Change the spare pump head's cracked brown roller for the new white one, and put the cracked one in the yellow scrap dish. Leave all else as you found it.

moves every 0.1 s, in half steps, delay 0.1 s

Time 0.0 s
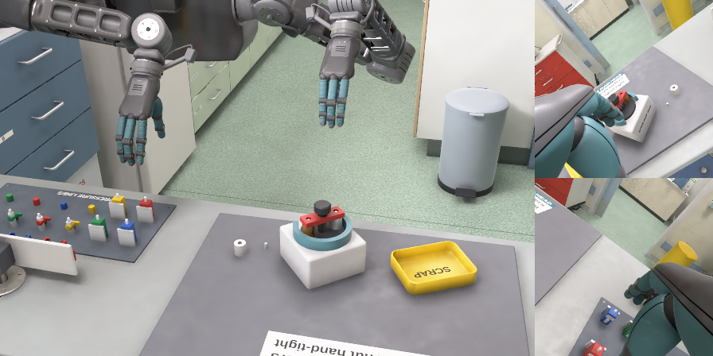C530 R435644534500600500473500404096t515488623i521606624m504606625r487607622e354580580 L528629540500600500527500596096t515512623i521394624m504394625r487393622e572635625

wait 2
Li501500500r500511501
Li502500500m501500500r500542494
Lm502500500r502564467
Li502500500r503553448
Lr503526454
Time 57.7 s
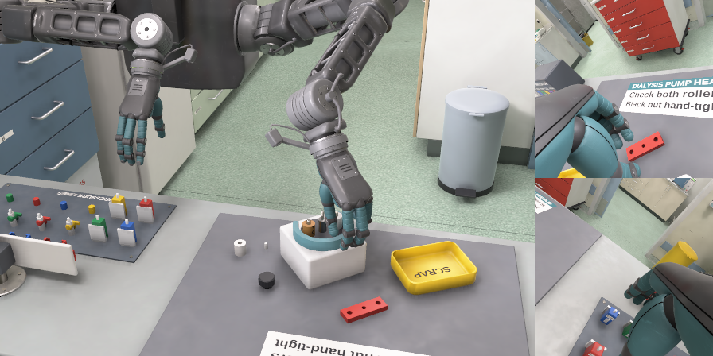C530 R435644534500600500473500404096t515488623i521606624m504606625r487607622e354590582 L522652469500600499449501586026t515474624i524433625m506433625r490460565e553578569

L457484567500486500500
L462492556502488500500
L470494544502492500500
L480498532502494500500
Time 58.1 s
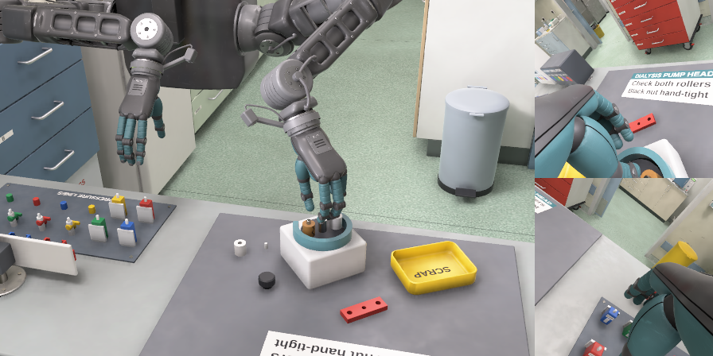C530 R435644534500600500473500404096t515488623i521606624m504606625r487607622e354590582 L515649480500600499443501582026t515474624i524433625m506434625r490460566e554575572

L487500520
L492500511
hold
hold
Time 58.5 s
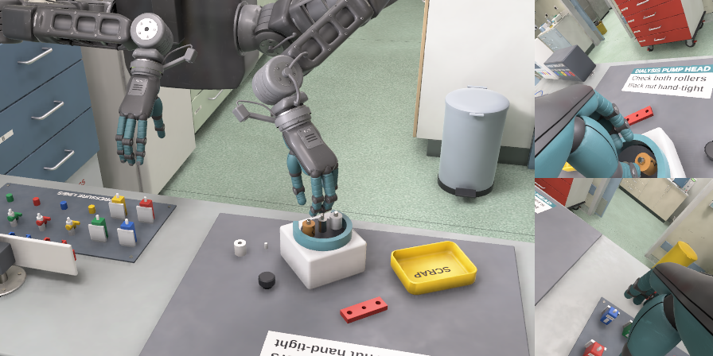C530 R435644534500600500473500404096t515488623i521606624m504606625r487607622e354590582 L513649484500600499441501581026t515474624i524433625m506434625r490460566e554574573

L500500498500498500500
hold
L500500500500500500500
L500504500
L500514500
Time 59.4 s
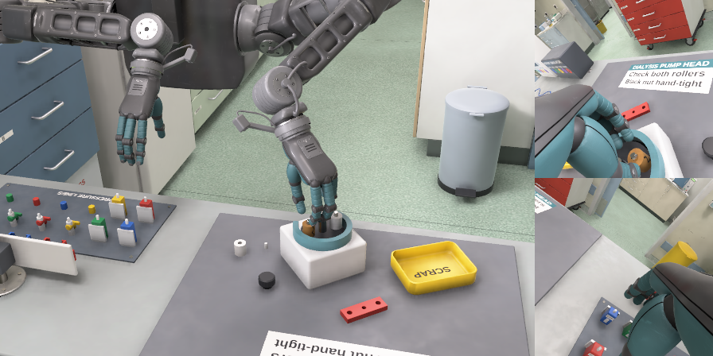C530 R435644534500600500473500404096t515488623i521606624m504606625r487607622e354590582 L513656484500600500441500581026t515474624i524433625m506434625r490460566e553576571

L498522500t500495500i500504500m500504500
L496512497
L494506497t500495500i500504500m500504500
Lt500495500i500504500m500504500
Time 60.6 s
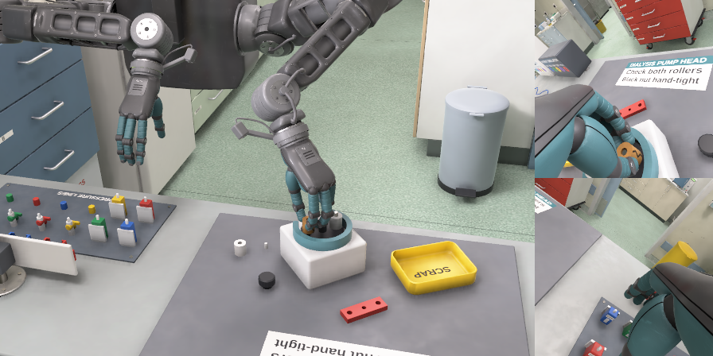C530 R435644534500600500473500404096t515488623i521606624m504606625r487607622e354590582 L512656483500600499441501581014t516467624i524439625m506437625r490460564e552576570

L500460500m500508497
L500460500r500500497
L506462499
L514466498500502500500r500499497
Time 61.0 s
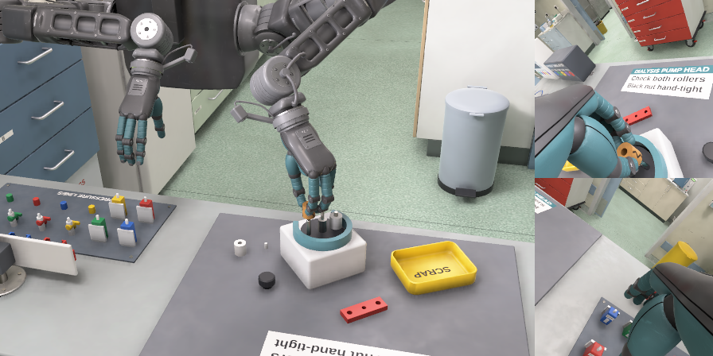C530 R435644534500600500473500404096t515488623i521606624m504606625r487607622e354590582 L512648483500600499441501581014t515467624i523439625m506437625r490460560e553574572

L535480495500504500500
L558494491500506500500
L582514489500508500500r500499498
L599528487500510500500
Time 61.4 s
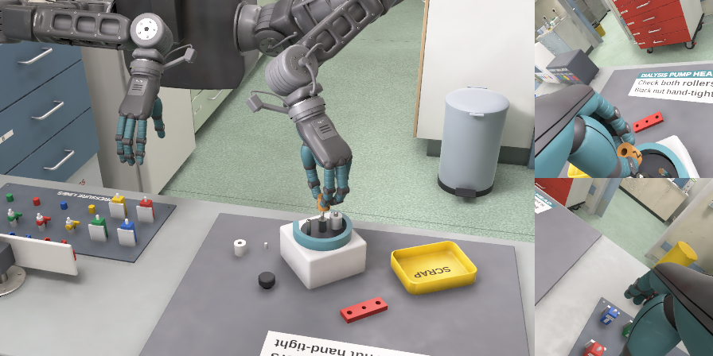C530 R435644534500600500473500404096t515488623i521606624m504606625r487607622e354590582 L523645482500600499444501583014t515467624i523439625m507437625r490459558e560577577

L607538486500512500500
L605542486500512500500r500499499
L603548485500512500500
L601548483500510500500
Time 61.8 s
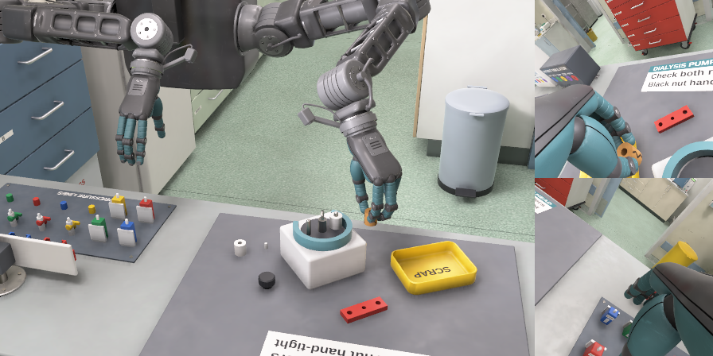C530 R435644534500600500473500404096t515488623i521606624m504606625r487607622e354590582 L542652479500600500450500587014t515467624i523439625m507437625r490458556e568586582

L595546486500510500500
L584540487498508500500
L570536489498508500500
L554530491
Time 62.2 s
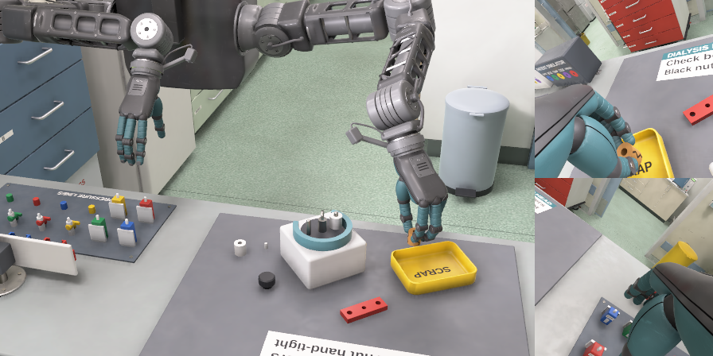C530 R435644534500600500473500404096t515488623i521606624m504606625r487607622e354590582 L560661476500600499456500590014t515467624i523439625m507437625r490457556e573597586

L537522495500504498500
L525514495
L512506498
hold
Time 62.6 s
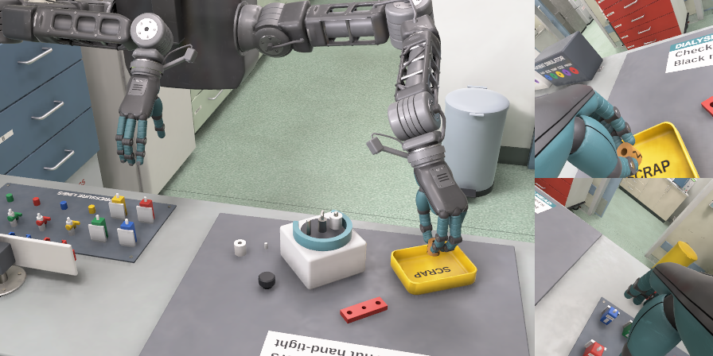C530 R435644534500600500473500404096t515488623i521606624m504606625r487607622e354590582 L568665475500600499459501591014t515467624i523439625m507437625r490457556e574600587

hold
L500500500
L500502500
L496508503
L491518507
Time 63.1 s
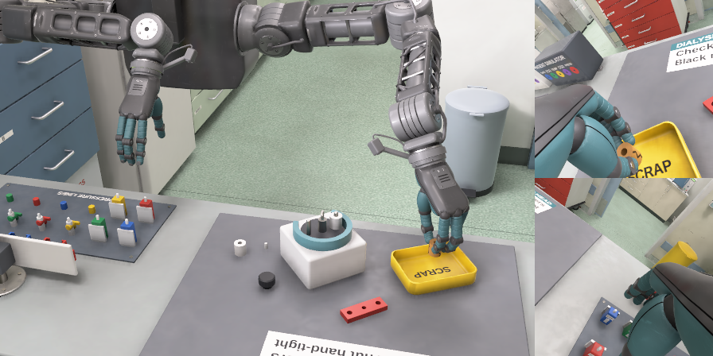C530 R435644534500600500473500404096t515488623i521606624m504606625r487607622e354590582 L568666475501600499459501591014t515467624i523439625m507437625r490457556e574600587

L491530509
L493536505
L498538502
L500536498
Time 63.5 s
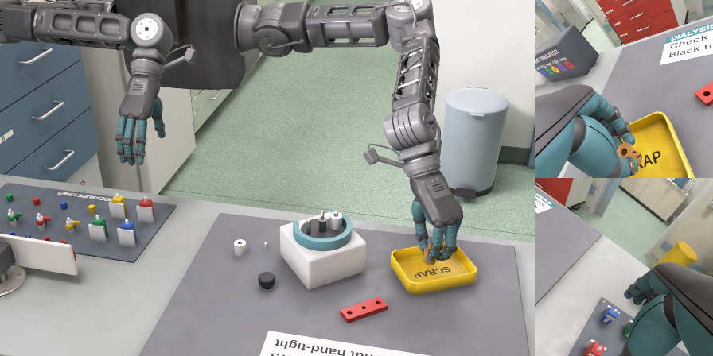C530 R435644534500600500473500404096t515488623i521606624m504606625r487607622e354590582 L566672477501600499459501591014t515467624i523439625m507437625r490457556e574602587

L500530500
L500522500
hold
hold
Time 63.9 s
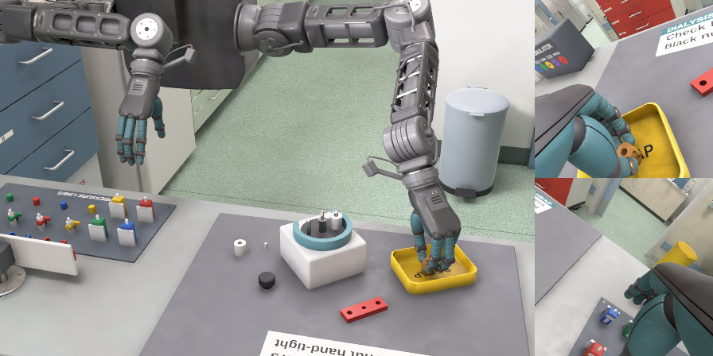C530 R435644534500600500473500404096t515488623i521606624m504606625r487607622e354590582 L566677477501600499459501591014t515467624i523440625m507437625r490457556e573601585

L500502500
hold
Lt500490497i500504499m499507498
Lt500496499i500501499m500502499
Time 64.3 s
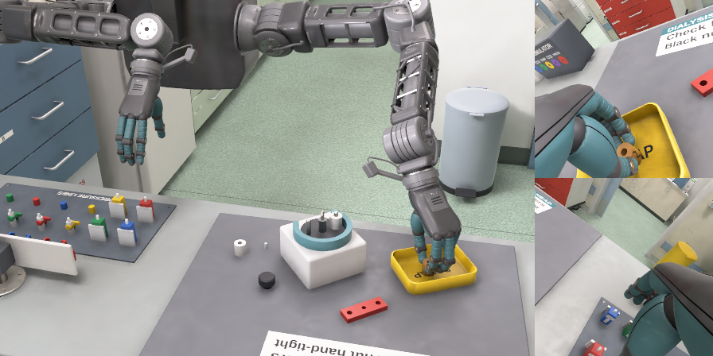C530 R435644534500600500473500404096t515488623i521606624m504606625r487607622e354590582 L566677476501600499459501591014t515467624i523440625m507437625r490457556e573601585

L500500500t500501500i500499500m500499500
L500498500t500503500i500496500m501496500
L500494500t500505500i500495500m500495500
L500482500t500507500i500493500m500494500r500502504
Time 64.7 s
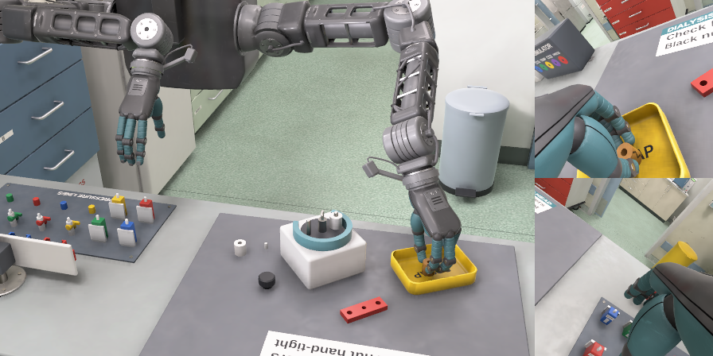C530 R435644534500600500473500404096t515488623i521606624m504606625r487607622e354590582 L566677476501600499459501591021t515470625i524436625m507434625r490457556e573601585

L498468502r500503506
L494450501t500504500i500496500m500498500r500502508
L485438504i500498500
L460430509r500500504
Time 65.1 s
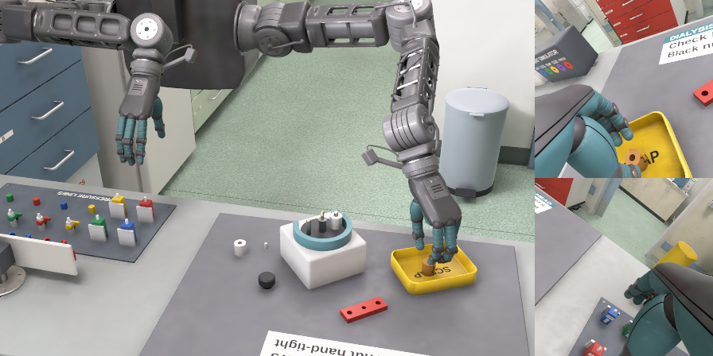C530 R435644534500600500473500404096t515488623i521606624m504606625r487607622e354590582 L566670477501600499459501591031t515476625i524431625m507430625r490460563e574602587

L435430516
L413436519
L400444523
L394454524r500500501
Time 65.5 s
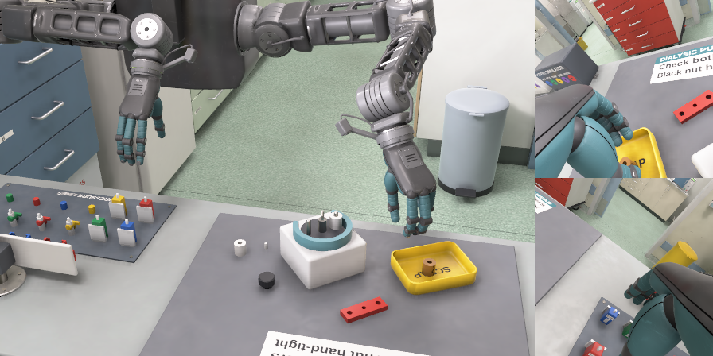C530 R435644534500600500473500404096t515488623i521606624m504606625r487607622e354590582 L552656480501600499459501591032t515476625i524430625m507430625r490460565e574599588

L392462526
L388468525
L385474527
L385482527
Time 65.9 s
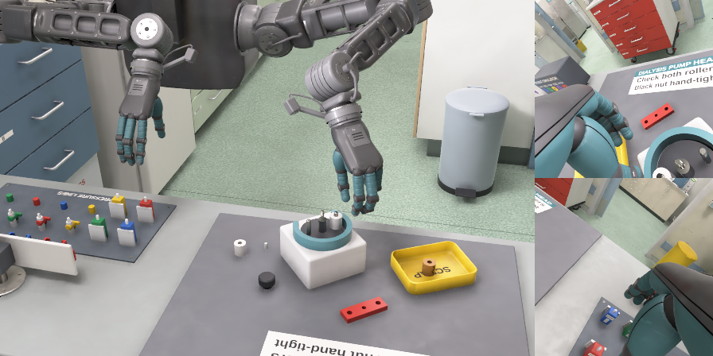C530 R435644534500600500473500404096t515488623i521606624m504606625r487607622e354590582 L526648486501600499459501591032t515476625i524430625m507430625r490460566e568585583

L385488527
L385498527
L386508525
L388524525
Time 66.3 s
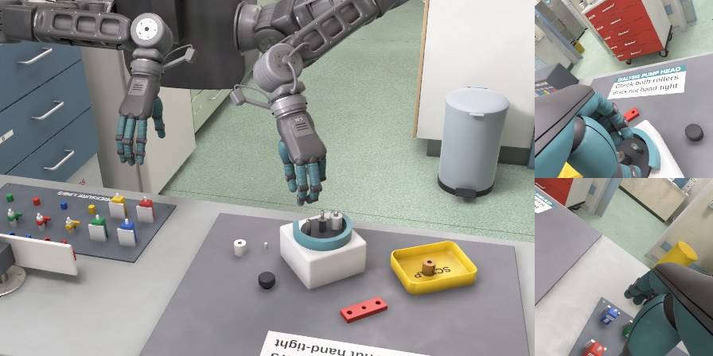C530 R435644534500600500473500404096t515488623i521606624m504606625r487607622e354590582 L503647491501600499459501591032t515476625i524430625m507430625r490460566e556574576

L394538522
L413556521
L433566515e454518450
L458568511e474532456
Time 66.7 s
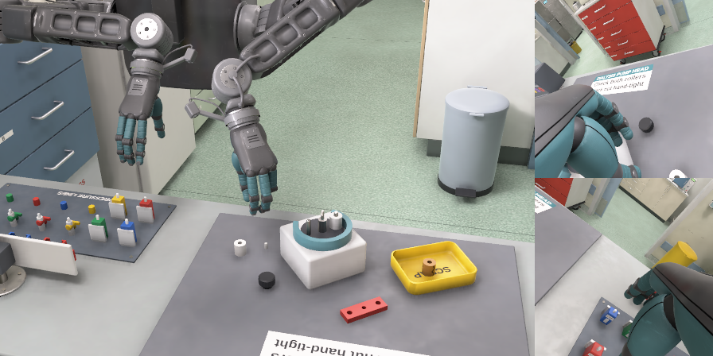C530 R435644534500600500473500404096t515488623i521606624m504606625r487607622e354590582 L485656495500600500459501591032t515476625i524430625m507430625r490460566e545570568

L477560505e482528467
L490544501
L496530499
L500516500
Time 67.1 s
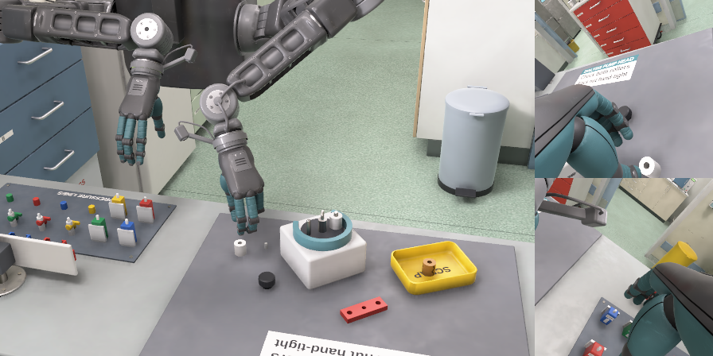C530 R435644534500600500473500404096t515488623i521606624m504606625r487607622e354590582 L480667496500600500459500591032t515476625i524430625m507430625r490460566e540576560

hold
hold
hold
L498512500
L494526501
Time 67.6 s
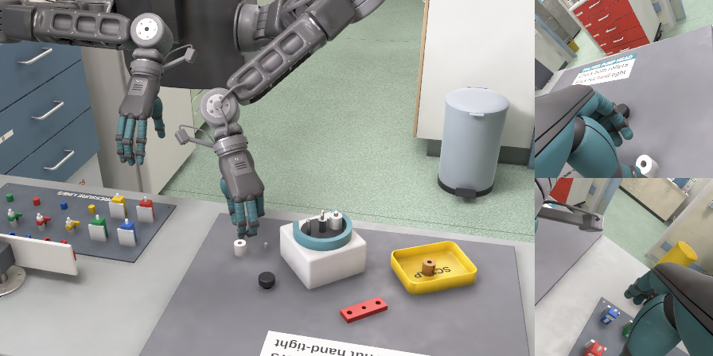C530 R435644534500600500473500404096t515488623i521606624m504606625r487607622e354590582 L481668496500600500459500591032t515476625i524430625m507430625r490460566e540576560

L494538503
L496538501
L498532502
L500522500t500494500i500504500m500505500
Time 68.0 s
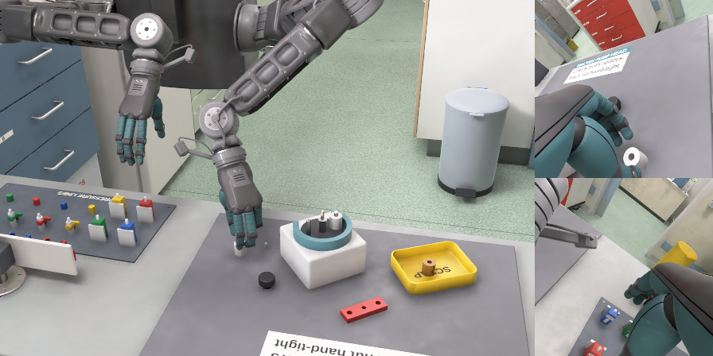C530 R435644534500600500473500404096t515488623i521606624m504606625r487607622e354590582 L479675497500600500459500591032t515476625i524430625m507430625r490460566e538578557

L500512500
L500506500t500494500i500504500m500505500
L500504500t500495500i500504500m500505500
Lt500495500i500504500m500505500
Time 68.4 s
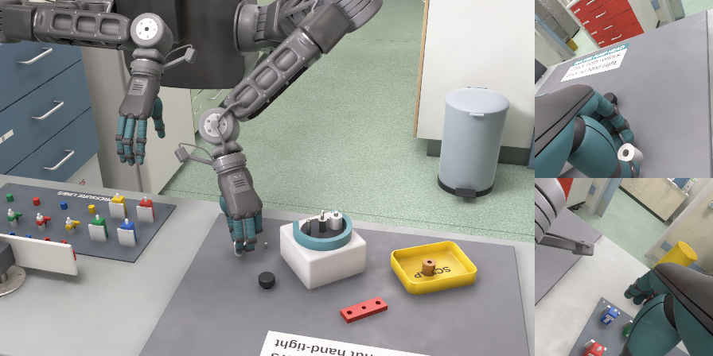C530 R435644534500600500473500404096t515488623i521606624m504606625r487607622e354590582 L479678497500600500459500591020t515470625i524435625m506435625r490460566e537579556

Lt500495500i500504500m500505500
Lt500500499i500504500m500500499
L500498500i500505500
L500488500t500493498i499501499m500504498
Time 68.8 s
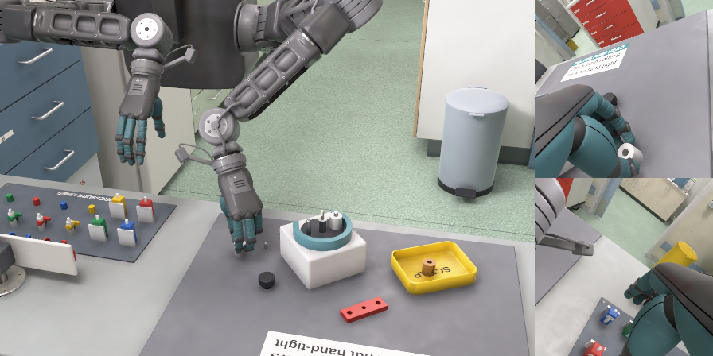C530 R435644534500600500473500404096t515488623i521606624m504606625r487607622e354590582 L479678496500600500459500591018t515470625i524438625m507437626r490460566e537579556

L500474500t501486497i499502499m499507498r500499498
L500458500t501484496i499502498m499507498r500500497
L504446499t501487497i499504499m499507498
L519436492500496500500m500508498r500500497
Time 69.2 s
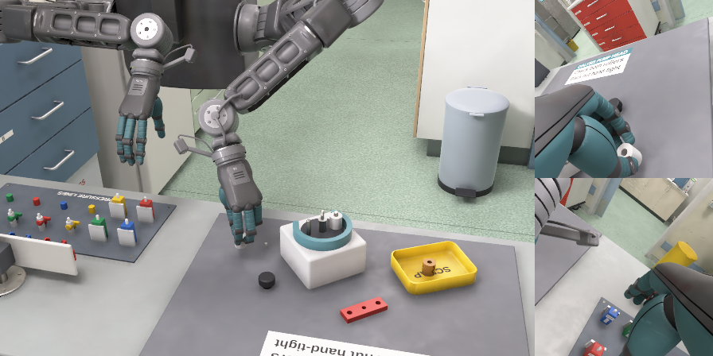C530 R435644534500600500473500404096t515488623i521606624m504606625r487607622e354590582 L480670496500600500459500591014t516467624i523438625m506436626r490460564e539577559

L534430486500494500500t500489497m500509497r500500497
L553430479500490500500
L568434473500488500500r500499497
L579440468500486500500
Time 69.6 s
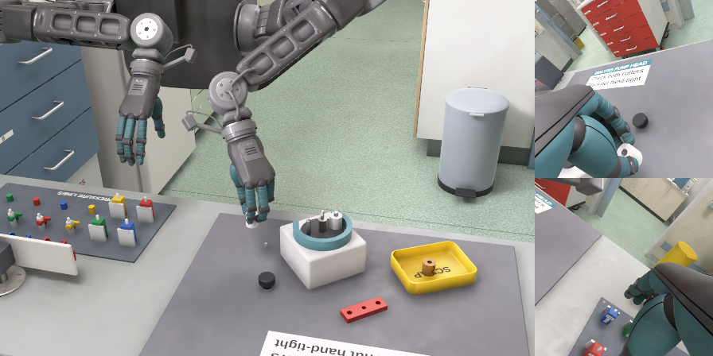C530 R435644534500600500473500404096t515488623i521606624m504606625r487607622e354590582 L490656492500600499453501588014t516467625i523438625m506437626r490460561e547574566

L579448466500486500500
L575460470500486498500r500499497
L566472472500486498500
L555484477500488500500
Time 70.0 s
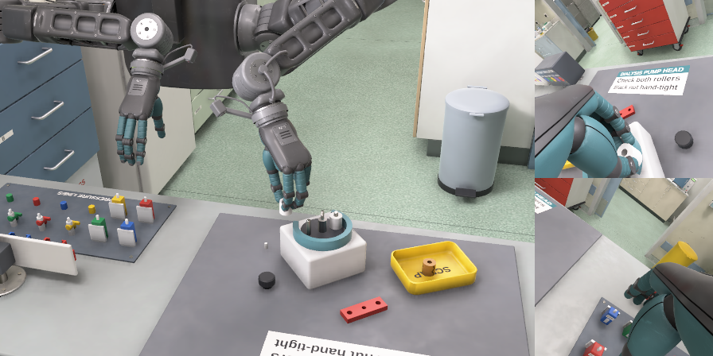C530 R435644534500600500473500404096t515488623i521606624m504606625r487607622e354590582 L503648487500600499446501584014t516467625i523438625m506437626r490458558e552575570

L545494480500492500500t499489497r500499499
L530506488500494500500
L515512494
L506510499
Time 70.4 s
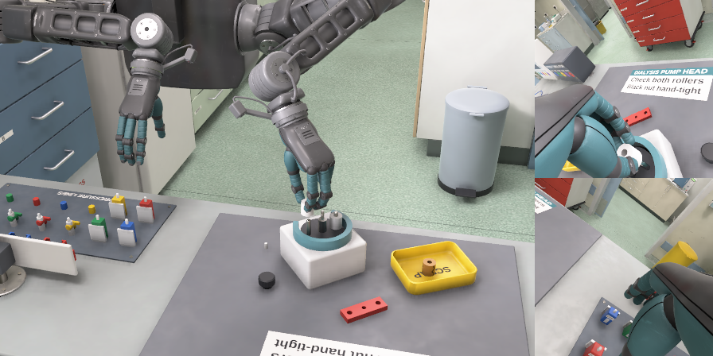C530 R435644534500600500473500404096t515488623i521606624m504606625r487607622e354590582 L511648484500600500441500581014t515467625i523439625m506437626r490457556e555576572

hold
L500500500
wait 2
L498506498
L498514498
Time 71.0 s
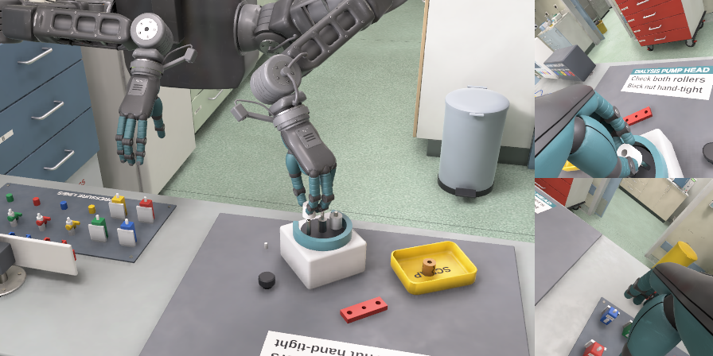C530 R435644534500600500473500404096t515488623i521606624m504606625r487607622e354590582 L512648483500600499441500581014t515467625i523439625m506437626r490457556e555577572

L498516498
L498514500
L500514500
L500518500
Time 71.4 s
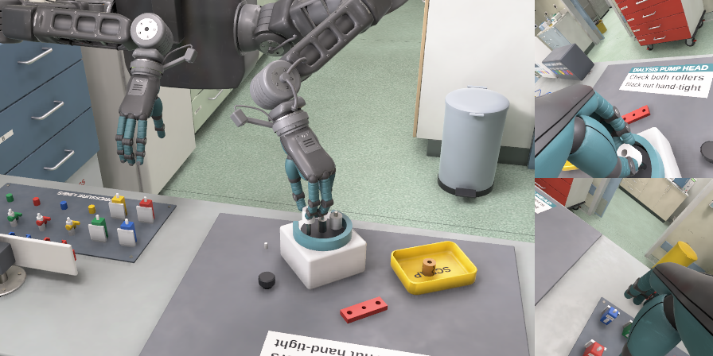C530 R435644534500600500473500404096t515488623i521606624m504606625r487607622e354590582 L512651483500600500441500581014t515467625i523439625m506437626r490457556e554577571

L500524500
L500530500
L500528500
L500522500i500503499m500509496
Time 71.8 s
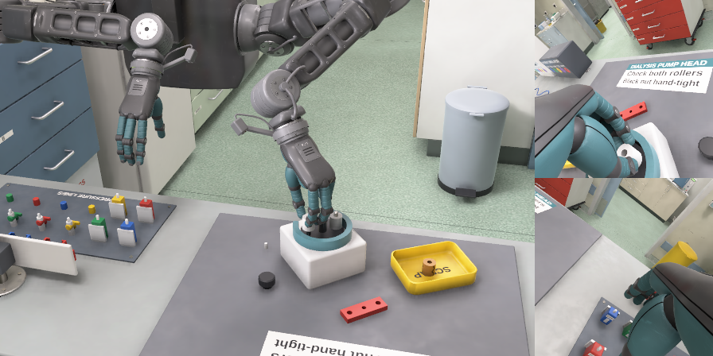C530 R435644534500600500473500404096t515488623i521606624m504606625r487607622e354590582 L512657483500600500441500581014t515467625i523439625m506437626r490457556e554579569

L500512500
hold
hold
Lt500490497i500502499m500507497
Lt500497499i500501500m500502499
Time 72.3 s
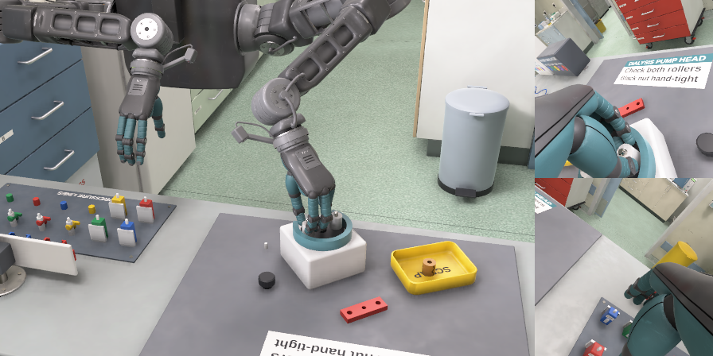C530 R435644534500600500473500404096t515488623i521606624m504606625r487607622e354590582 L512659483500600499441500581015t515468625i524439625m507437625r490457556e554579569

L500500500t500501500i500499500m500499500
Lt500503500i500497500m500497500
Lt500505500i500495500m500495500
Lt500506499i500494500m500494499r500502504
Lt500506500i500496501m500498500r500503506
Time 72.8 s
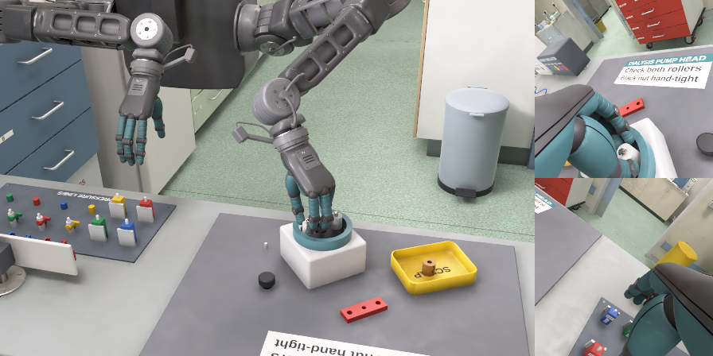C530 R435644534500600500473500404096t515488623i521606624m504606625r487607622e354590582 L512659483500600500441500581023t515471624i524435625m507432625r490458557e554579569

Lt500506500r500503507
Lr500501506
Li500499500
L500498500
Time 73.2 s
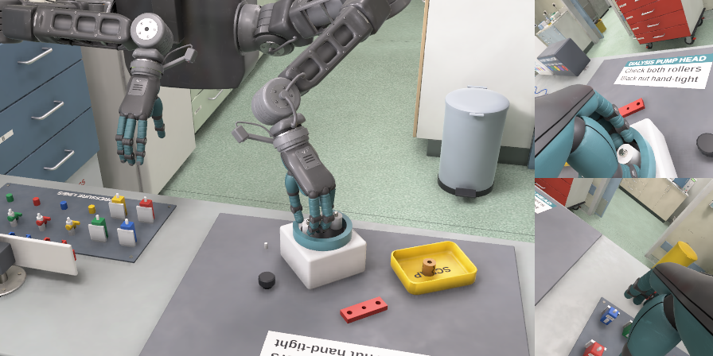C530 R435644534500600500473500404096t515488623i521606624m504606625r487607622e354590582 L512659483500600499441500581028t515476624i524433626m507432625r490460564e554579569

L500486500t500499500
L500470498t500504500i500494500m500494500r500500501
L503458494
L510454489500502500500
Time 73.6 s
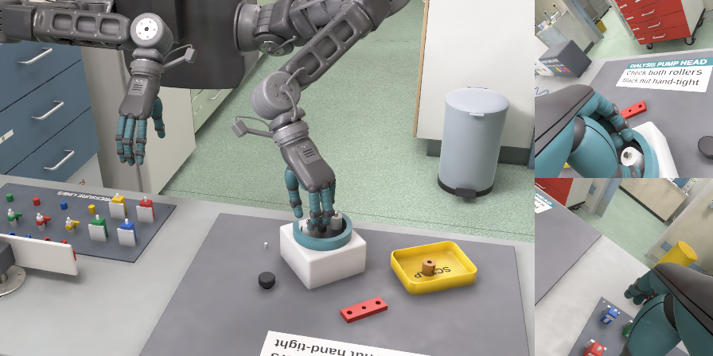C530 R435644534500600500473500404096t515488623i521606624m504606625r487607622e354590582 L512655483500600499441500581033t515477624i524430625m507430625r490460566e554578570

L522464471500506500500t500501500
L535476450500510500500
L547500432500514500500
L557516419500516500500
